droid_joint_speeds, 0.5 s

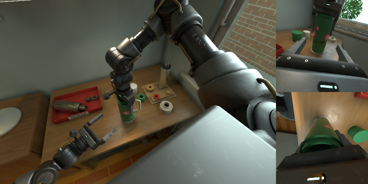R joints 109 20 -125 119 -57 2 -97, 446 -169 141, 0 0 -100, 98 20 0, 83. L joints 45 35 -98 111 18 4 -137, 410 -41 130, 26 -97 0, -97 -26 0, 102. Torso joints 748. Base. Camera 115 -41 660, 55 -35 -76, -54 -84 0

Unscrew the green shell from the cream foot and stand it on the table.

[0.08, -0.03, -0.08, 0.03, 0.09, 0.02, -1.64, 0.33, 0.00, 0.00, 0.00, 0.00, 0.00, 0.00, 0.00, 0.08, 0.000, 0.000, 0.000, 0.000]
